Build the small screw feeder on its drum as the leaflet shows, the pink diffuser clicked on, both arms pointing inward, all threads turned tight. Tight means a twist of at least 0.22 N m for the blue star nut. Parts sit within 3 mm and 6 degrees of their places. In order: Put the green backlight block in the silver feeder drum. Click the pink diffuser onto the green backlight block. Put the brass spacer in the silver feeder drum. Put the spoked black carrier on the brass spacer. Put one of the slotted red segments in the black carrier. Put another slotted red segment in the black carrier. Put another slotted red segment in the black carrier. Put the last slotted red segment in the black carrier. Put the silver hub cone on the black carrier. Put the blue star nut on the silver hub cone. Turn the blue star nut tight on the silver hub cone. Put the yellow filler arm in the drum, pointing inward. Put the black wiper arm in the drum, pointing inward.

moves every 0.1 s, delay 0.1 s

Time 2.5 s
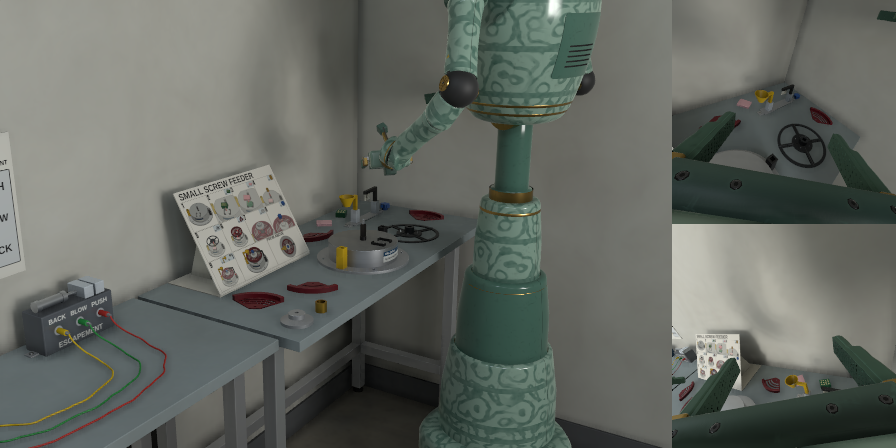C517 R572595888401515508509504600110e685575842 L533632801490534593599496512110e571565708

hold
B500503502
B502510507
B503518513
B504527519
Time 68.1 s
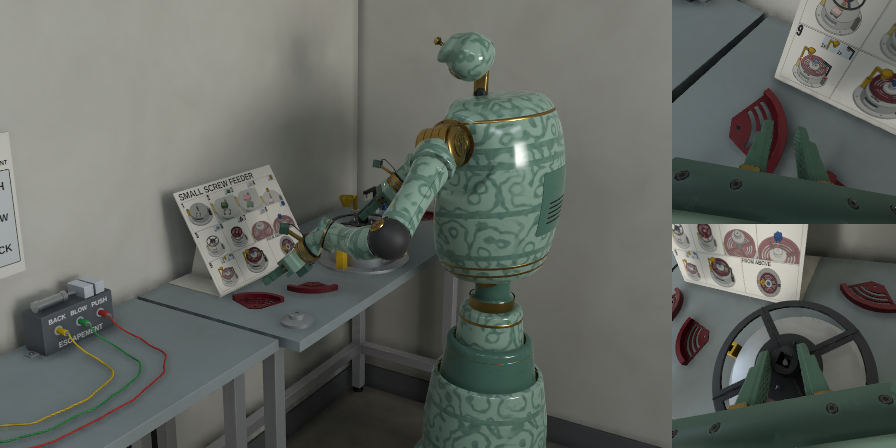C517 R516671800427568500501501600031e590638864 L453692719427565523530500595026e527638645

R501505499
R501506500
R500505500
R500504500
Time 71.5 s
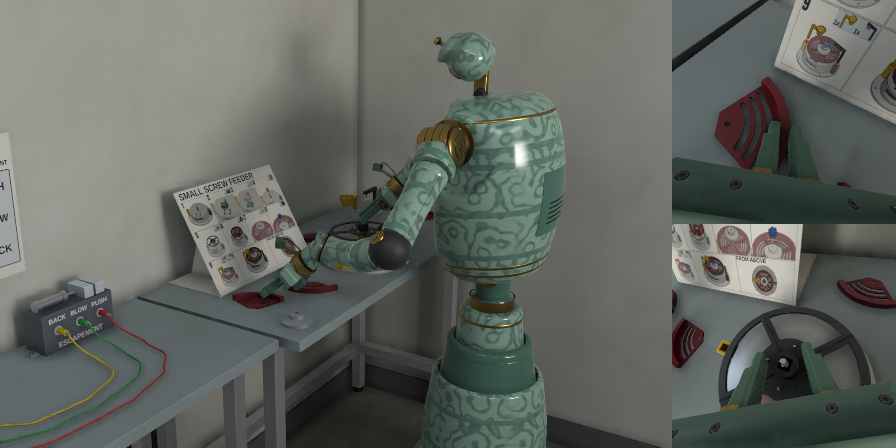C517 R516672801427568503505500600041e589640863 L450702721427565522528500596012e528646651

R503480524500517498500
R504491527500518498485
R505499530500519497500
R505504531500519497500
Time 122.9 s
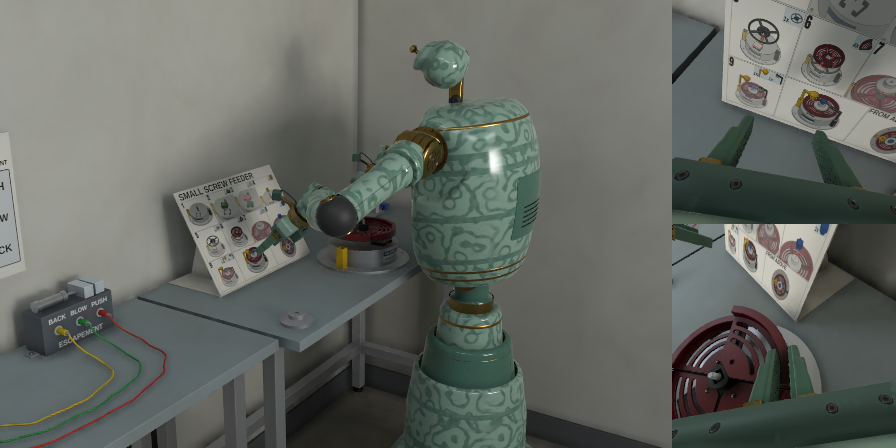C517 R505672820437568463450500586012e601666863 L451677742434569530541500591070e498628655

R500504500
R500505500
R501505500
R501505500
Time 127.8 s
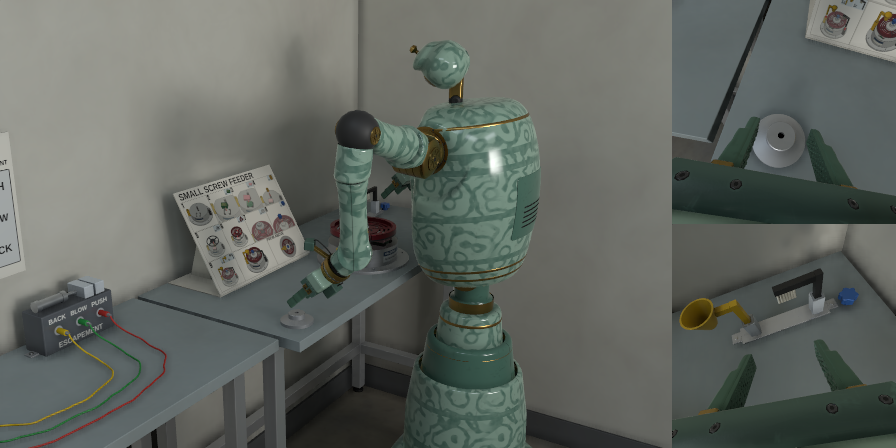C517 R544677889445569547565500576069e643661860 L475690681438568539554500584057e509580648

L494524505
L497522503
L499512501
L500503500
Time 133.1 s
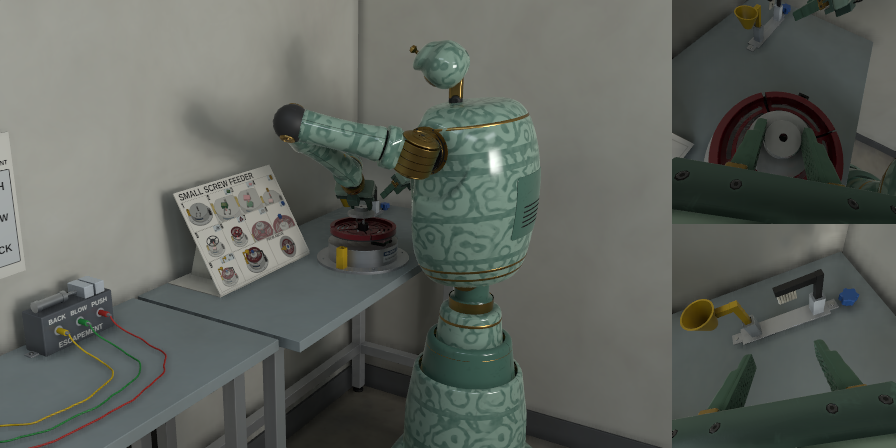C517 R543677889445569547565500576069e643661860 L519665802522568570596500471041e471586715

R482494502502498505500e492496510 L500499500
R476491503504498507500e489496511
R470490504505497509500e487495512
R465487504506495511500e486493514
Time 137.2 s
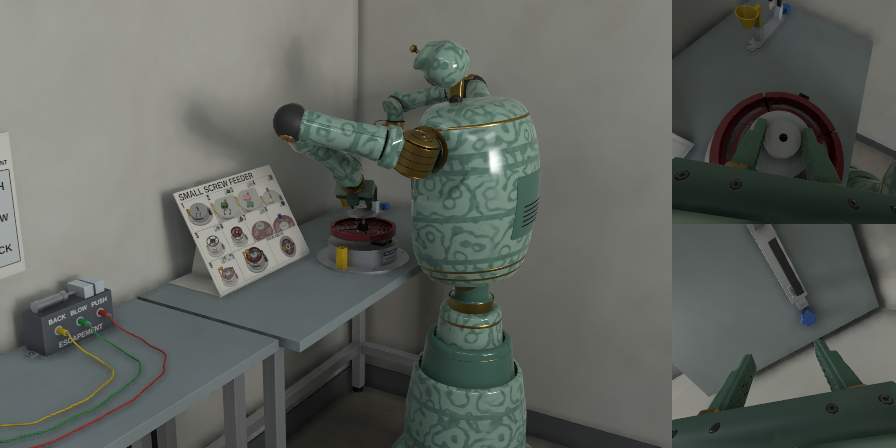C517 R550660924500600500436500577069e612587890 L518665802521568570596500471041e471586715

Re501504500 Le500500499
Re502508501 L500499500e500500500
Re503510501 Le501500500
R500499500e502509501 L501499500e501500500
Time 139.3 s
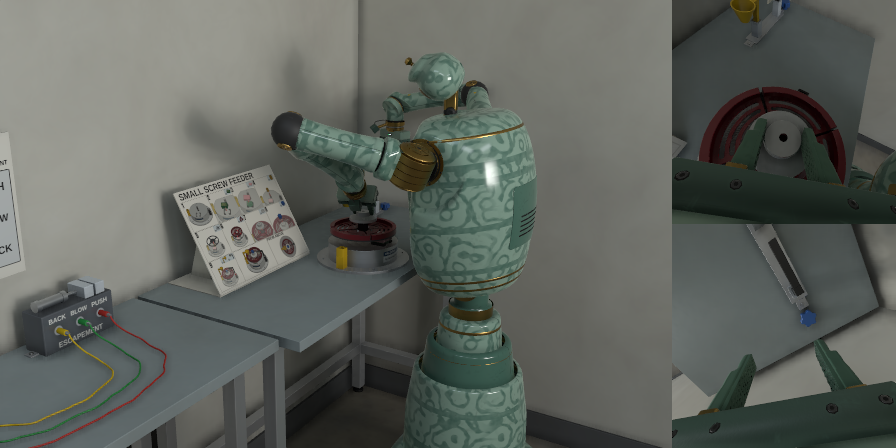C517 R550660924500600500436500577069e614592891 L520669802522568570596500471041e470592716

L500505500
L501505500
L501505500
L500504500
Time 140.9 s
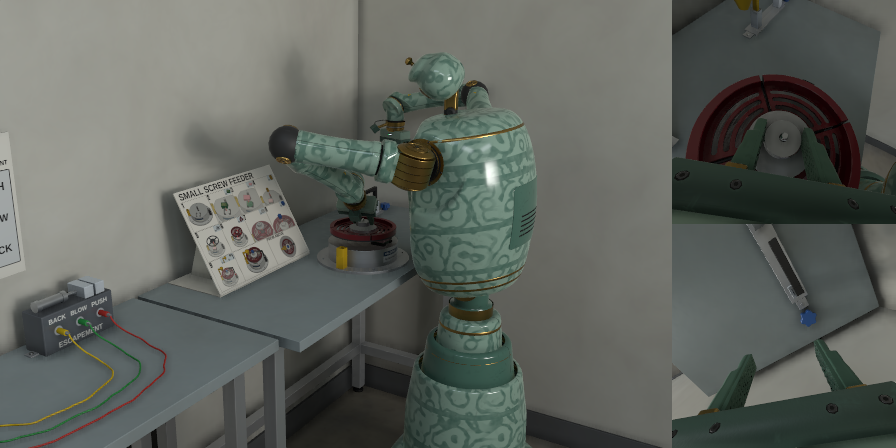C517 R550660924500600500436500577069e614592891 L520676802522568570596500471041e468600717

hold
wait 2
R497510505500500500478e494509503 L500500500500500501510
R493522510e490519505
R490533516e483526506 L500500500e500500500
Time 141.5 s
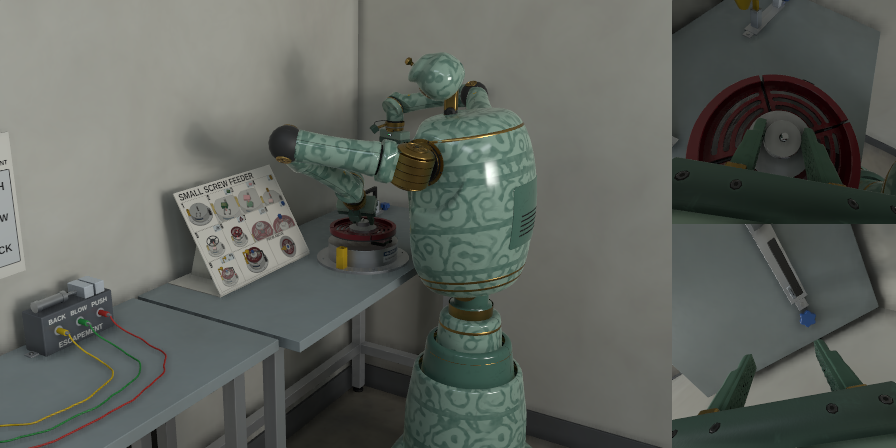C517 R550662925500600500436500577058e613594891 L520676802522568570596500470051e468600717

R488539519e477528504 Le500501500
R488543519
R489543517 L500497499
R492538512 L499487499
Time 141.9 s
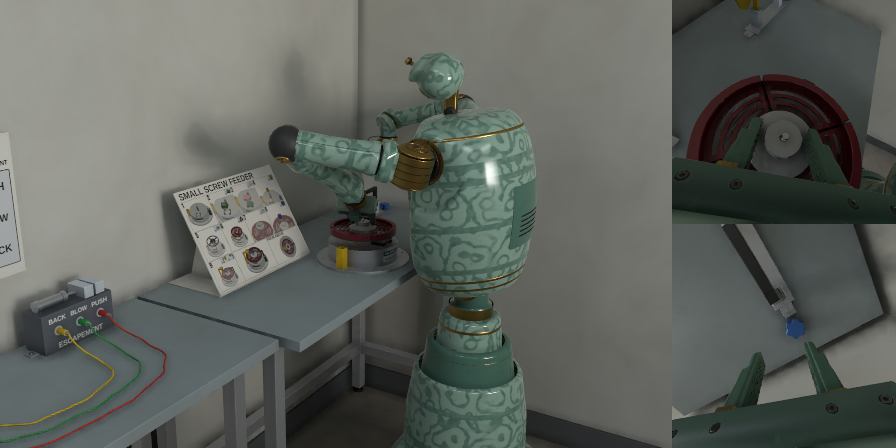C517 R545678932501600499436501577047e603605893 L520677802521568570596500471051e468600717

R496529506 L495477497500498500500
R499515502 L479478491500493500500
R500504500 L461486485500489500500
L451495482500487500500
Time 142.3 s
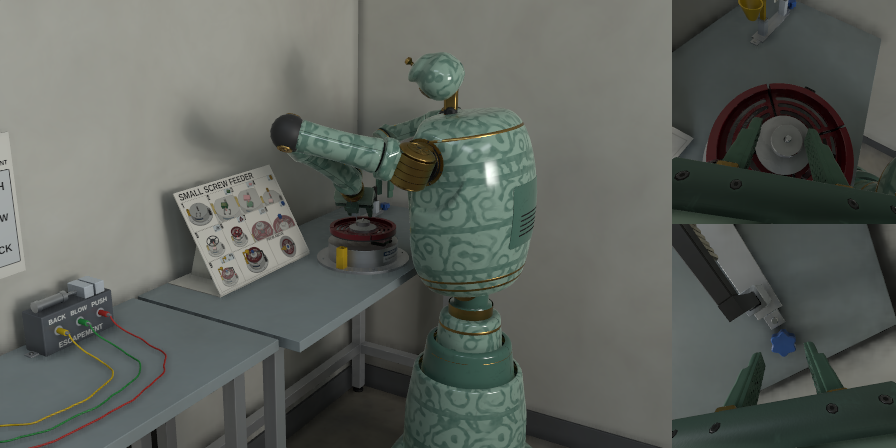C517 R543691936500600500436501577047e596613893 L515669800518568571597500475051e470591712

L449502480500486500519e506501462
L449505477500486500500e507506461
L451506473500485500500e509505462
L453506469499485501500e511504463
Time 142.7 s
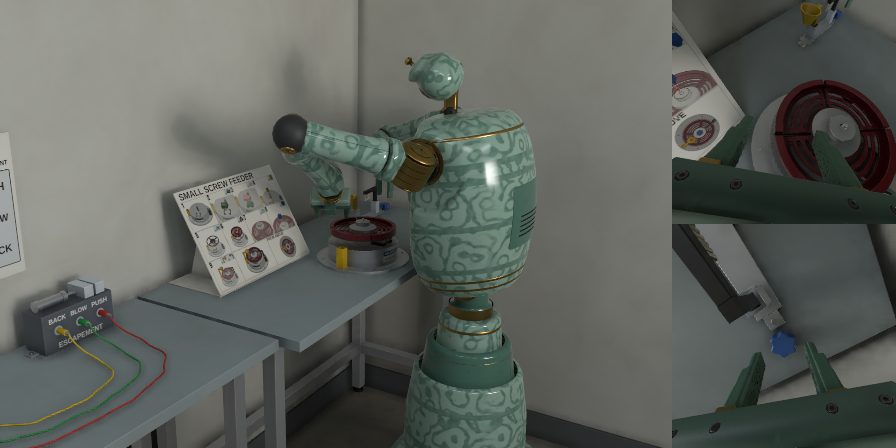C517 R543691936500600500436500577047e596613893 L494669792504568573600500495070e472590694

L456506466499485501500
L459506463499485500500
L461506460499485500500
L461506459500485500500
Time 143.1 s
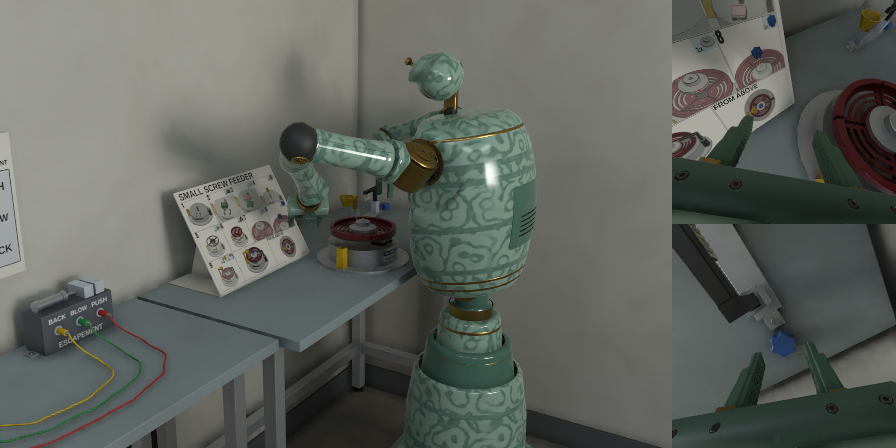C517 R543691936500600500436500577047e596613893 L474672777487569572598500517070e478592678

L462507458500485500500
L463507458499486500500
L465506459499486500500e517503479
L470506465499488501500e513505484
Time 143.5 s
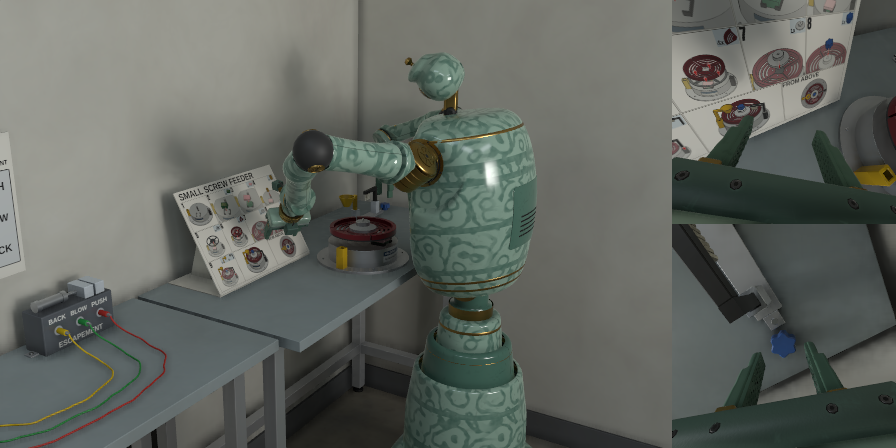C517 R543691935500600500436500577047e596613893 L457674759472568567592500538070e486594665

L477505474499491501500e508503490
L487502485499495500500e504501496
L496500494499498500500
L500500499
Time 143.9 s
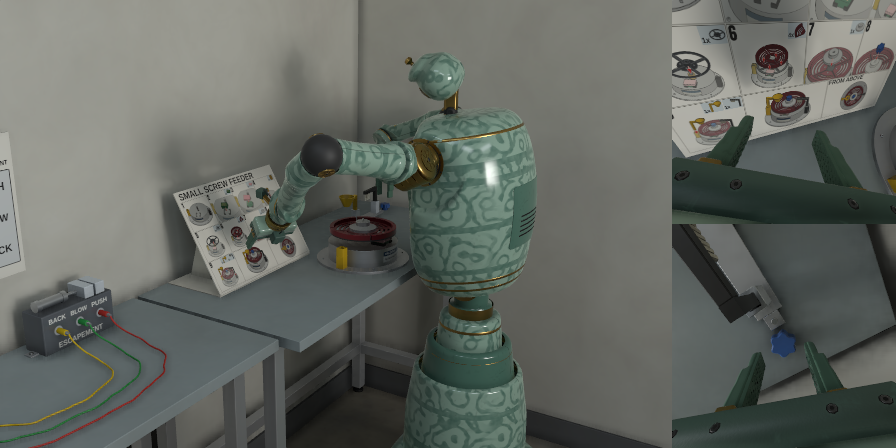C517 R543691935500600500436500577047e596613893 L447676748464569563587500550070e490595660

hold
R501500500
R501504500500504500500
R501508500500508500500
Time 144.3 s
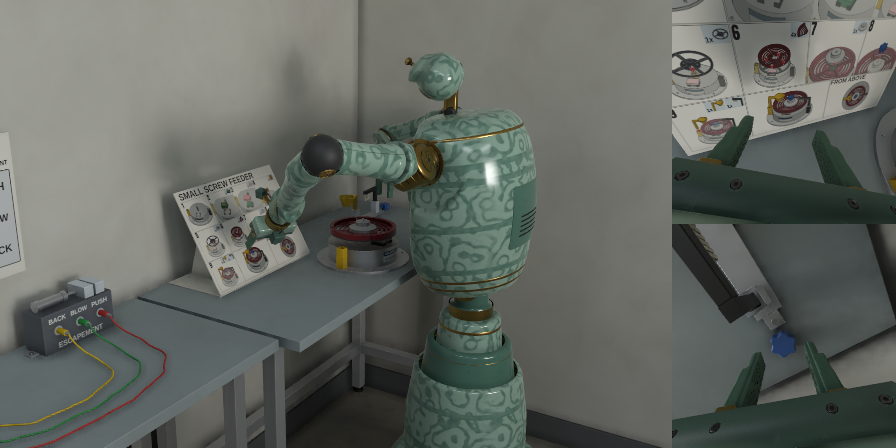C517 R543691936500600500436500577047e596613893 L447676748463569562586501550070e491595660

R501512500499511500500
R502515500499513500500
R502518500500509500500
R501518500501504500500
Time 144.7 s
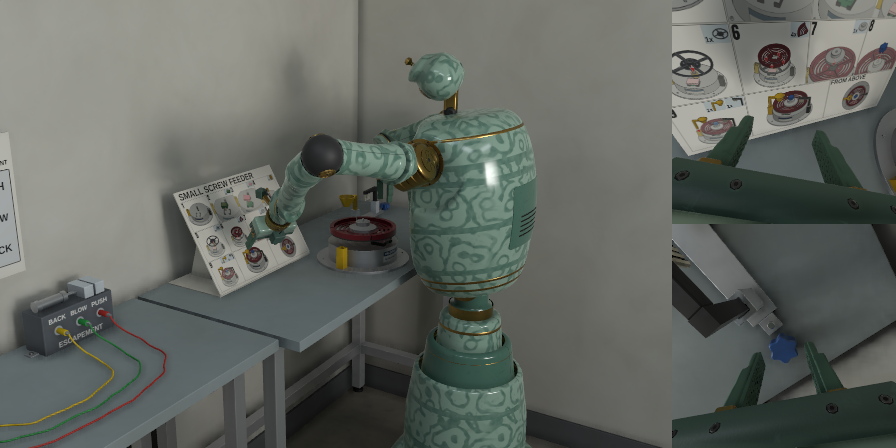C517 R543696936500600499449501586047e595616892 L447676748463569562586501551070e491595660

R501511500
R500503500500501501500
hold
R501500500500500500460
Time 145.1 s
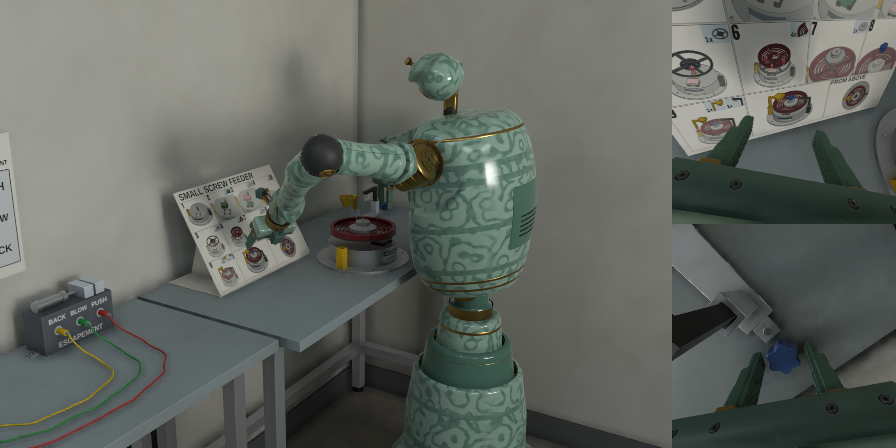C517 R543702936500600499453500588047e594619892 L447676748463569562586501550070e491595660

R501500499500500500460
R500499499500500500467
hold
hold
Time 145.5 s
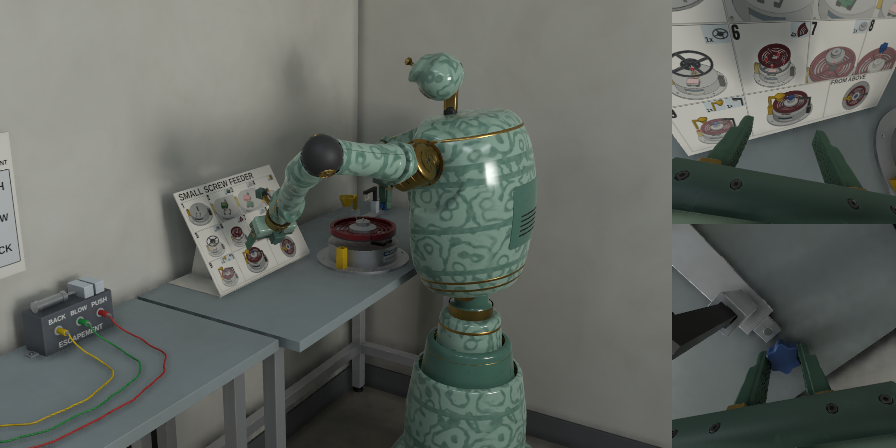C517 R543702936500600499453500588033e594619892 L447676748463569562586501550070e491595660

hold
R500487500500499500500
R501473497
R506465487500497500500
R511463475500495500500
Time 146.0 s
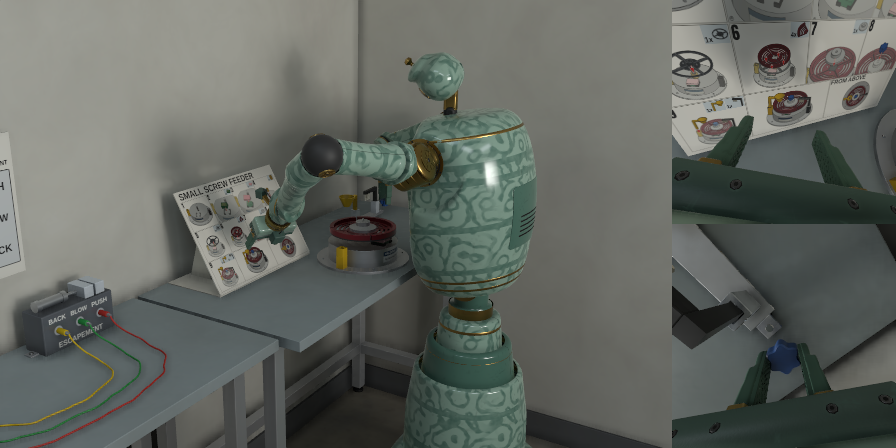C517 R543696935500600500452500588033e596615893 L447676748463569562586501550070e491595660

R515472463499493500500
R517484454499492499500
R514491449499492499500
R509493446499492499500
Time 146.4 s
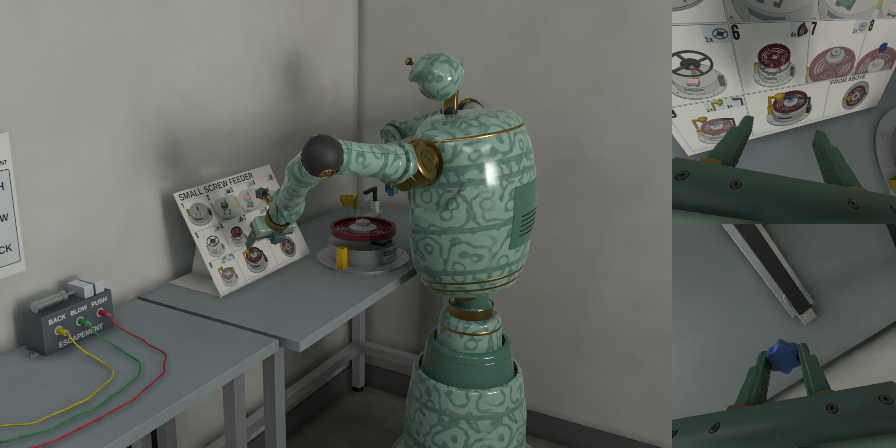C517 R549684921499600500444499583033e613607893 L447676748463569562586501550070e491595660

R503493446499492499500
R497493446499491500500
R491493447499491500500
R487492448499492500500
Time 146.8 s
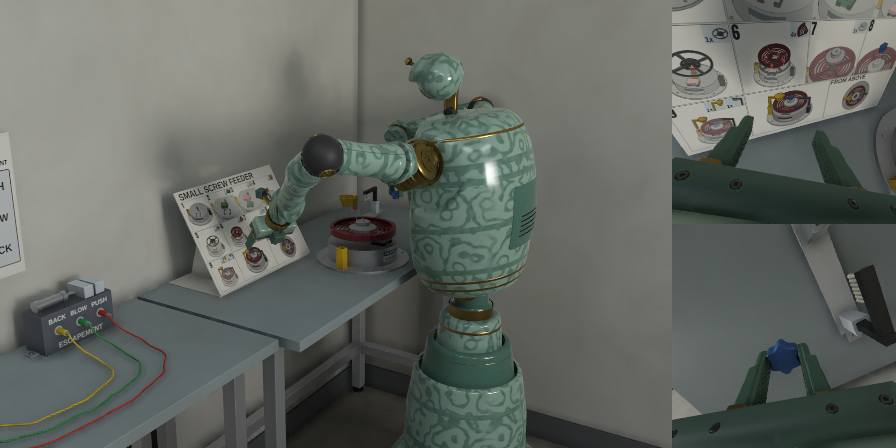C517 R550681897500600500434499575033e620606893 L447676748463569562586501551070e491595660

R485492447499492499500
R484492448499492500500
R483493448499492500500
R483493448499492500500
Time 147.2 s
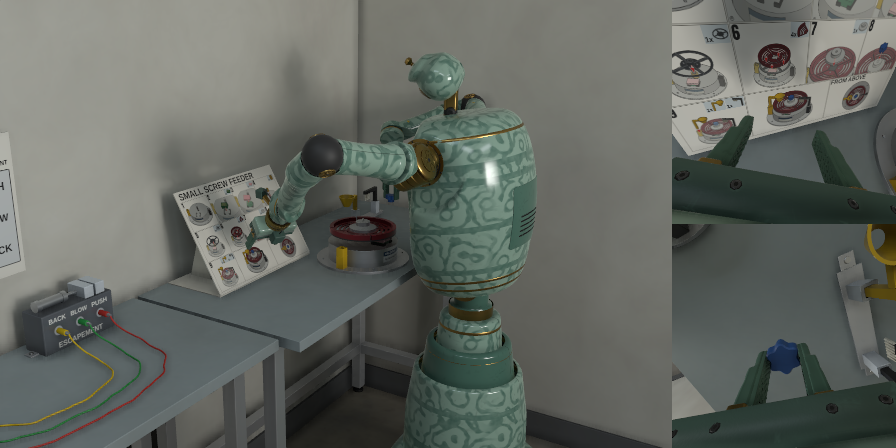C517 R544677875500600500425500566033e611603893 L447676748463569562586501551070e491595660

R483492448499492500500
R483492448499492500500
R483492448499492500500
R483492448499491500500
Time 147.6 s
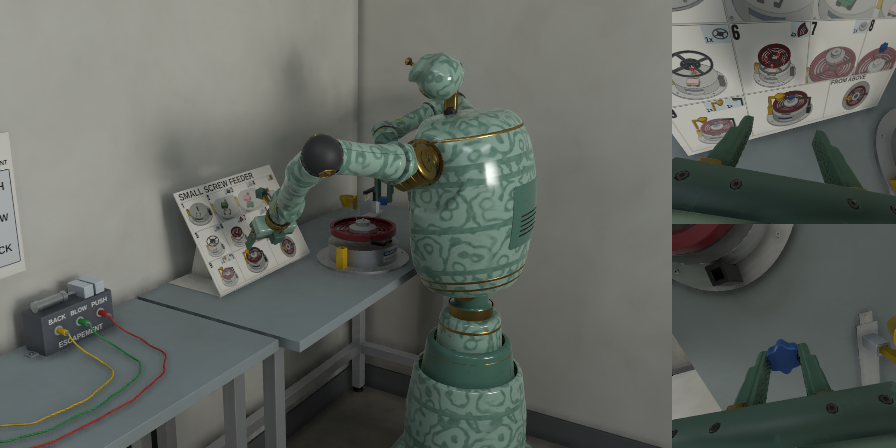C517 R536674853500600500418500557033e594600891 L447676748463569562586501551070e491595660

R483493448499491500500
R483493448499492500500
R483492448499492500500
R483492448499492501500
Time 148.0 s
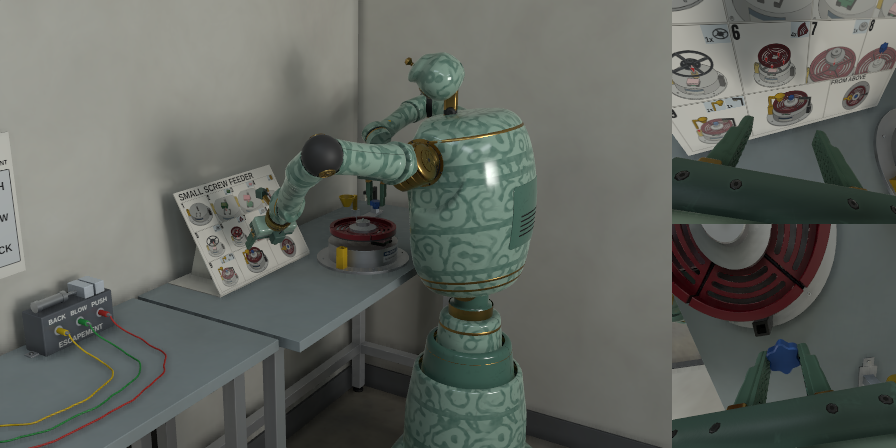C517 R529671831501600500411501546033e574598884 L447676748463569562586501551070e491595660

R483492448499492501500
R484493450499492500500
R486494458499494500500
R489495468499495500500
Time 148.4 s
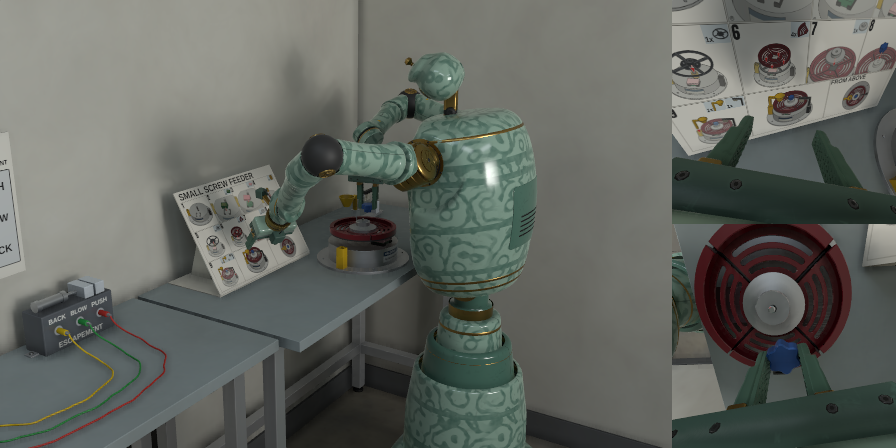C517 R521667809501600500406500535033e556597870 L447676748463569562586501551070e491595660

R495497481
R499499493
hold
hold
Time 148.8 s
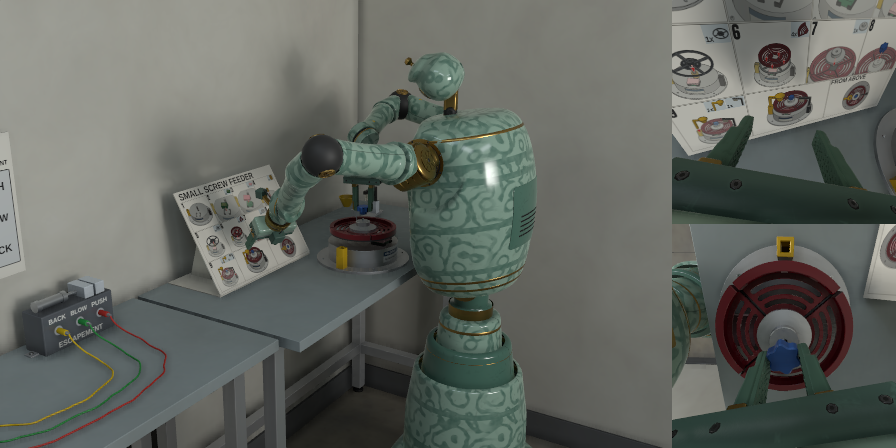C517 R518666800501600500405501531033e550596863 L447676748463569562586501551070e491595660

hold
R500502499
R499504499
R500505500
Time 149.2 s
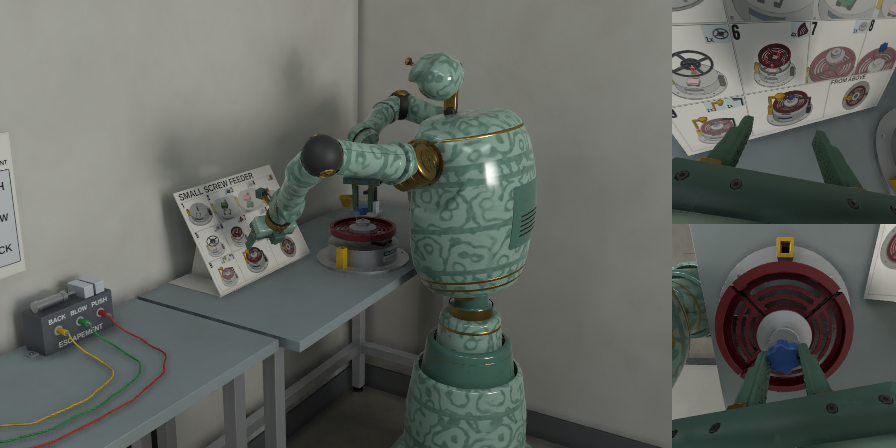C517 R518667800501600499405501531033e550597863 L447676748463569562586501551070e491595660

R500504500
R500504500
R501505500
R501505500
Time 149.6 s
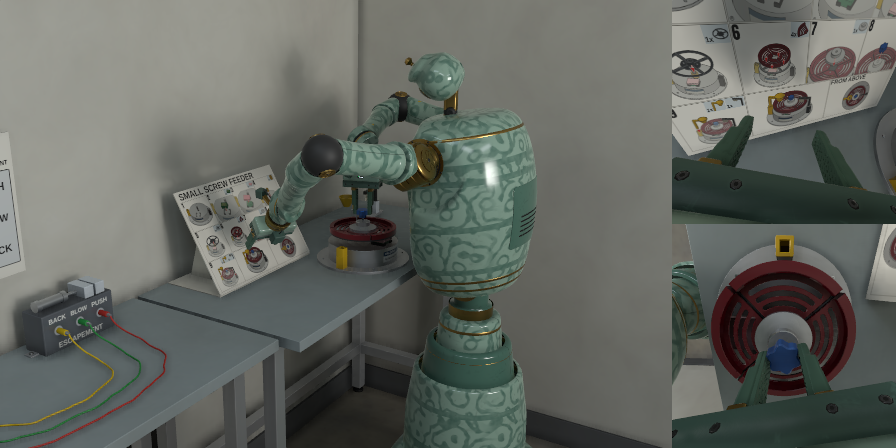C517 R518669800501600499405501531033e550598863 L447676748463569562586501551070e491595660

R500504500
R500504500
R499504500
R500500500500500500500
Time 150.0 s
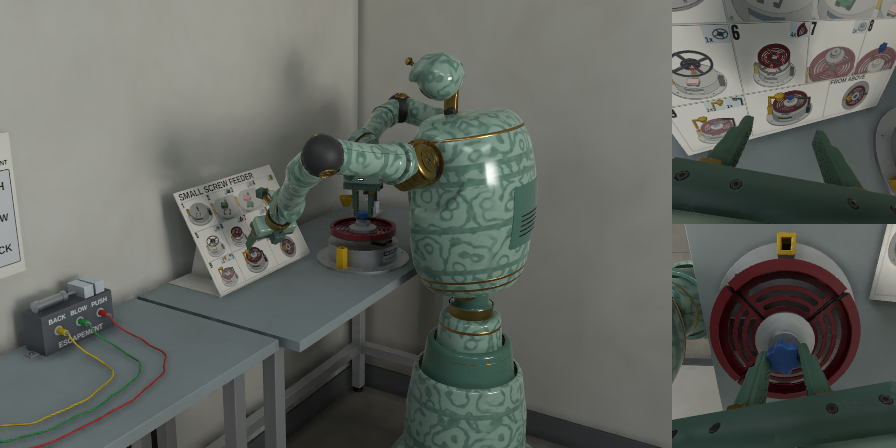C517 R518671800501600499405501531033e549599863 L447676748463569562586501550070e491595660

hold
hold
R499500500
hold
hold
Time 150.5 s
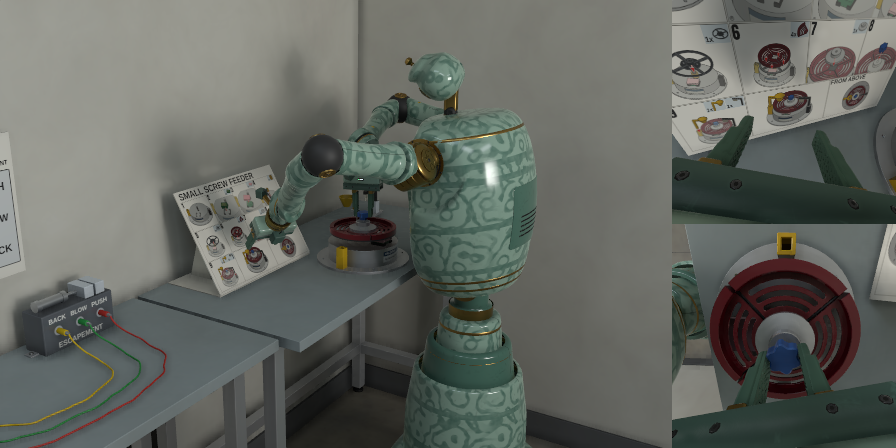C517 R518671800501600499405501531033e549599863 L447676748463569562586501550070e491595660

R499500500500504501500
R499501500500509501500
R499501500500514501500
R499501500500517501500
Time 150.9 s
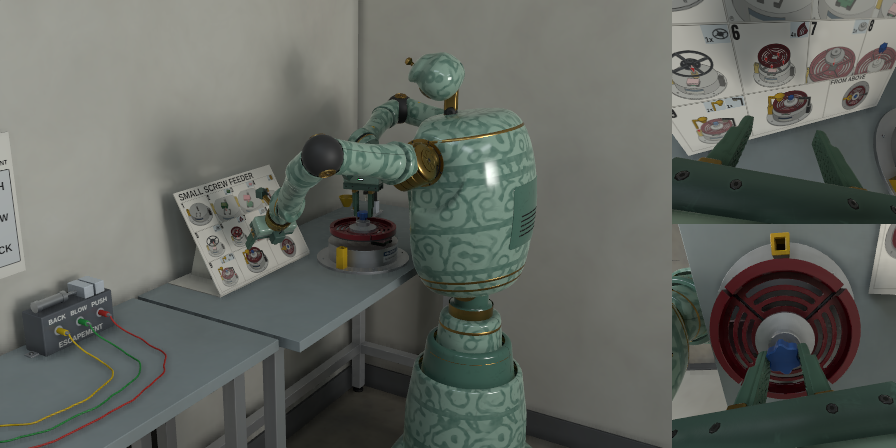C517 R519671800501600499408501539033e549600863 L447676748463569562586501550070e491595660

R499501500500518501500
R499501500500519501500
R499501500500519501500
R499501500500518501500
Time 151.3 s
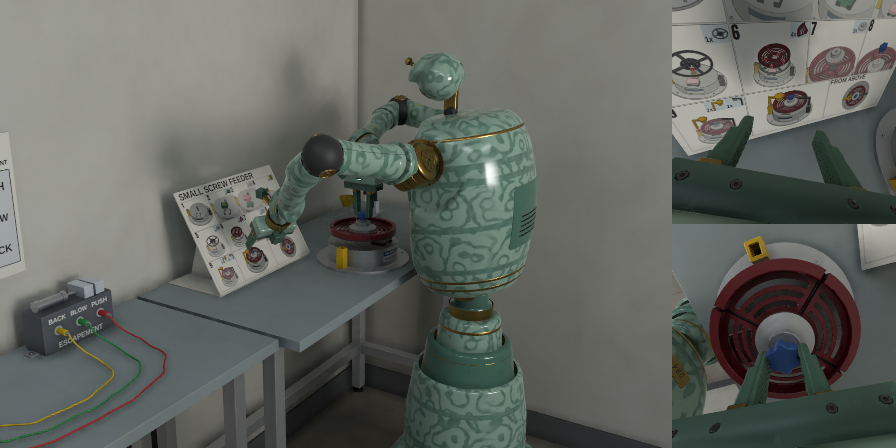C517 R519671800501600499422501563033e549601864 L447676748463569562586501550070e491595660

R499501500500518501500
R499501500500518501500
R499501500500515501500
R499500501500510501500
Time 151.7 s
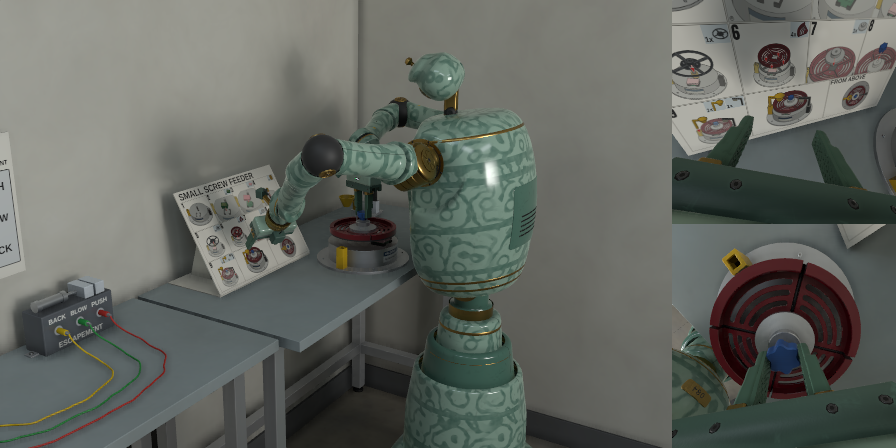C517 R519671800500600498441501581033e550603865 L447676748463569562586501550070e491595660

R499499501501505501500
R499497501501502501500
hold
hold
hold
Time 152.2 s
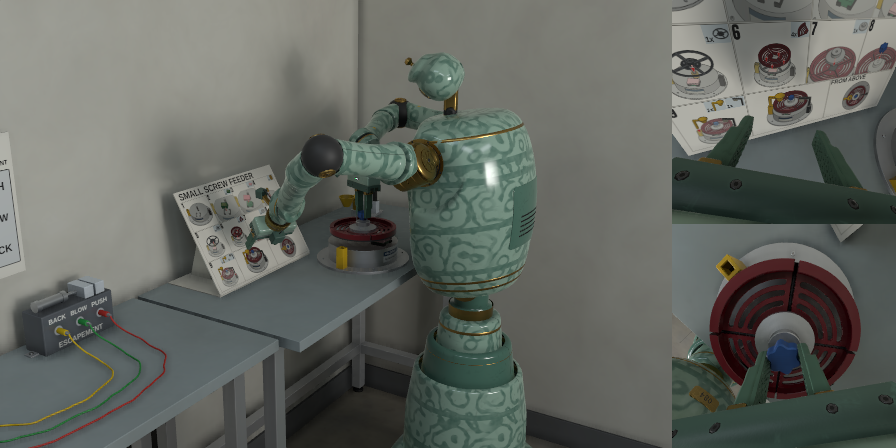C517 R519671800500600498446501584033e550603865 L447676748463569562586501551070e491595660

R499498500500508501500
R499499500500517501500
R499500501501524500500
R499500501501530500500
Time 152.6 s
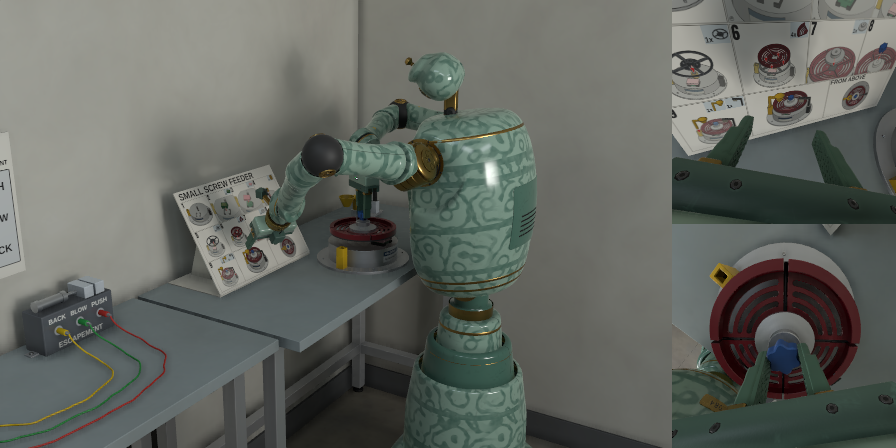C517 R519671800500600498461501592033e550604865 L447676748463569562586501550070e491595660

R499500501500539500500
R499500501500547500500
R499500501500550499500
R499500501500551499500
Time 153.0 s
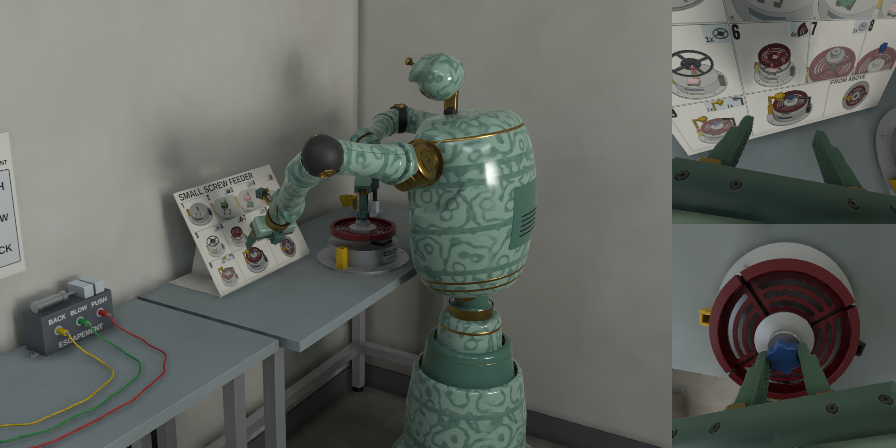C517 R519671800499600498522502598033e550608866 L447676748463569562586501551070e491595660

R499500501500551499500
R499500501500551499500
R499500501500551499500
R499500501500551499500
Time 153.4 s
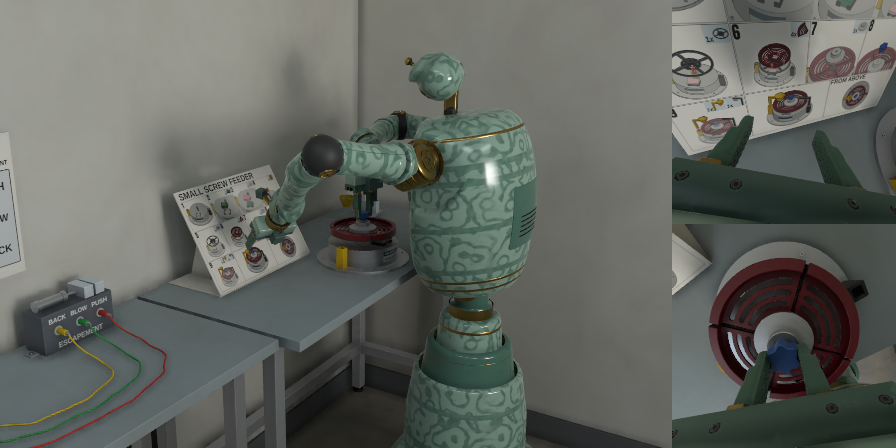C517 R518671799499600499583502555033e550614866 L447676748463569562586501551070e491595660

R499500501500550499500
R499500501499551499500e501519499
R500500501499551499500
R500500501499547499500
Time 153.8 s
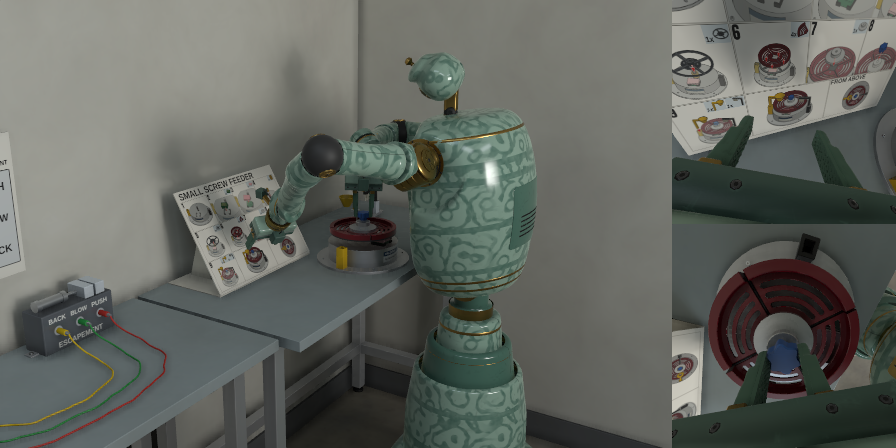C517 R518671799499600499598501483033e550620865 L447676748463569562586501550070e491595660

R500500501499530499500
hold
hold
hold
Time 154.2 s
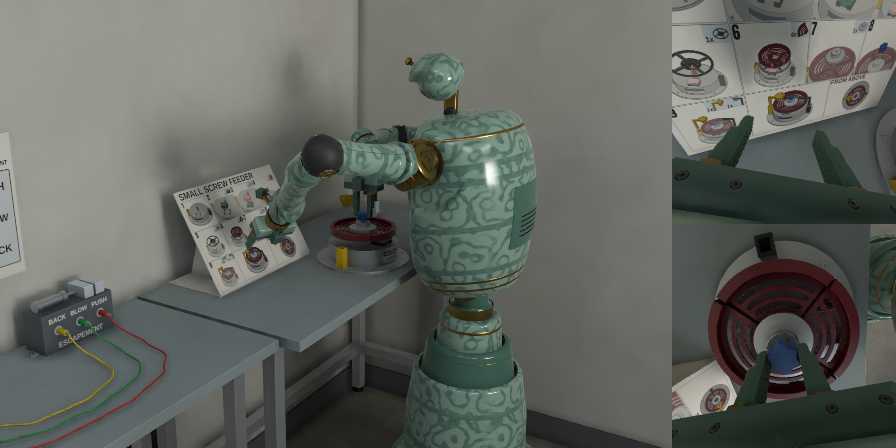C517 R518671800498600499586501449033e550625865 L447676748463569562586501550070e491595660

R500500500500500500500
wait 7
R500500500500500500514
hold
hold
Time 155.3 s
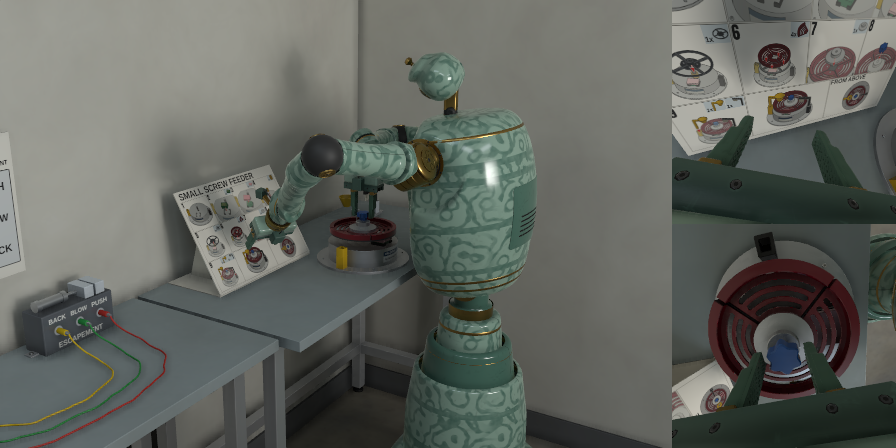C517 R518671800498600499586501449047e550625865 L447676748463569562586501551070e491595660

hold
R501499500500495500500
R501499500500476499500
R500499501500457499500
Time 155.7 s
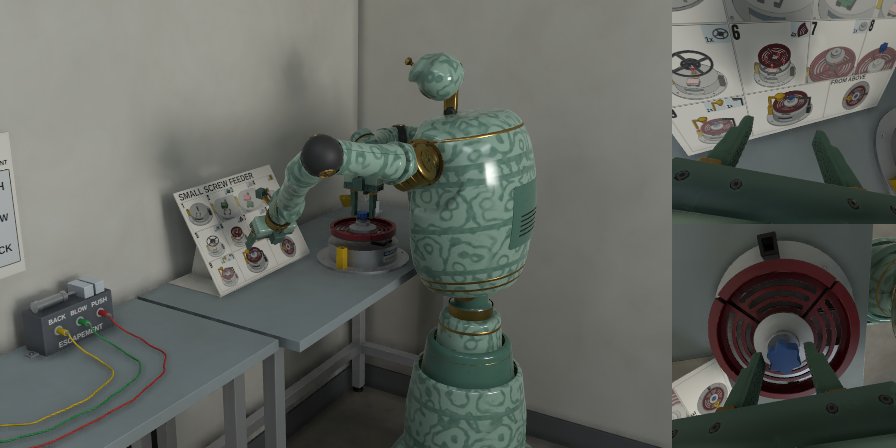C517 R518671800499600499590501457047e550624865 L447676748463569562586501550070e491595660

R500500501500448500500
R501500500500447501500
R501499500500447501500
R500499500500447501500
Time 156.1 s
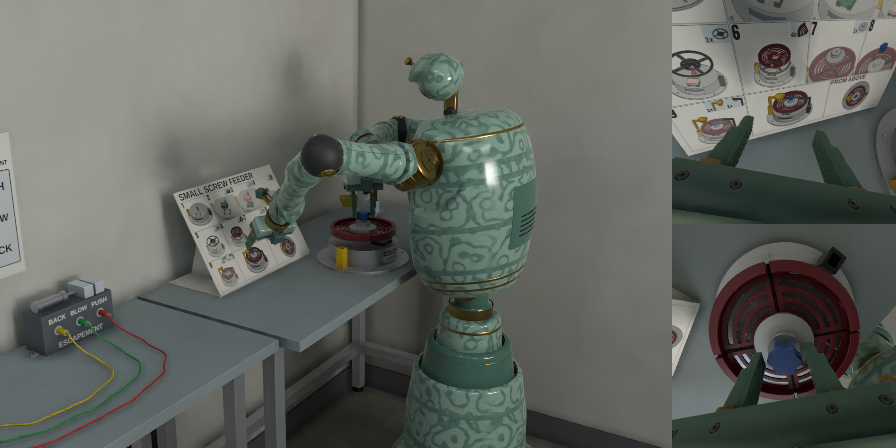C517 R518671800499600499595501532047e549617866 L447676748463569562586501550070e491595660

R500499500500447500500
R501499500500448500500
R500500500500448501500
R500500500500447501500
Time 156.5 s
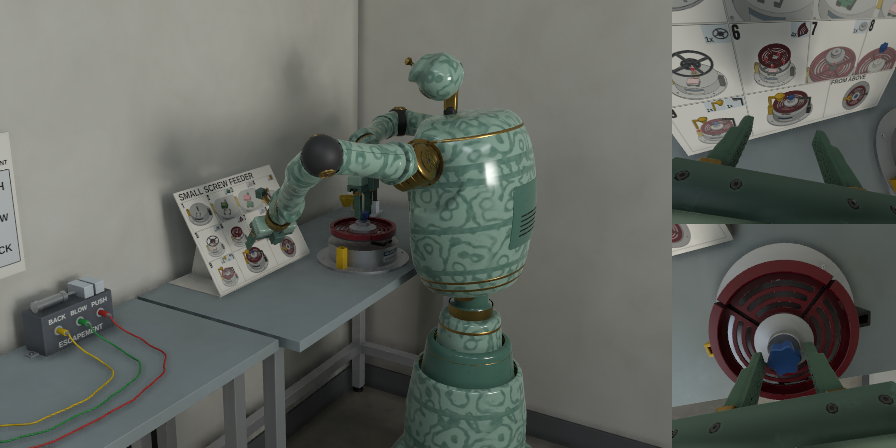C517 R518671800500600499543501590047e549610865 L447676748463569562586501551070e491595660

R501499500500447501500
R501499500500447500500
R500499500500447500500
R500499500500448501500
